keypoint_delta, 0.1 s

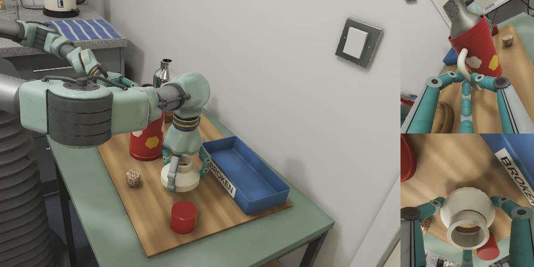R 10 570 684, 0 100 0, 67 0 -74, 92, tips 0 -54 146, 48 27 147, -46 27 147. L -142 514 918, 77 28 -57, -60 0 -80, 11, tips 0 15 146, 14 -7 145, -7 -6 144. Base. Camera 622, 6 54 84, 99 -11 0

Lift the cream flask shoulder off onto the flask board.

R500526500512500491486500508t500526496i465481492m534482491 L500500500502499504497499496t499472483i492517491m509520488 B500500500
